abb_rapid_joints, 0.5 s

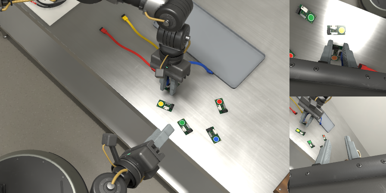R joints 73 44 -85 129 -13 -43 -156, 550 -56 1071, 68 67 -30, 51 -15 85, 34. L joints 77 20 -85 56 -77 6 169, 614 165 845, -7 -31 -95, -70 69 -17, 24. Torso joints 746. Camera 452 -386 1980, 7 43 -90, 99 -15 0
T_ROB_R: MoveAbsJ [72.8,43.7,-85.3,128.9,-12.9,-42.6,-156.0], vmax, fine, tool0;
T_ROB_R: g_MoveTo 34.0;
T_ROB_L: MoveAbsJ [76.6,19.7,-84.5,56.2,-76.8,6.3,168.9], vmax, fine, tool0;
T_ROB_L: g_MoveTo 24.0;
Set_torso [746.0];

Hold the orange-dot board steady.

T_ROB_L: MoveAbsJ [80.4,7.5,-97.6,30.3,-74.8,19.1,152.4], vmax, fine, tool0;
T_ROB_L: g_MoveTo 14.7;
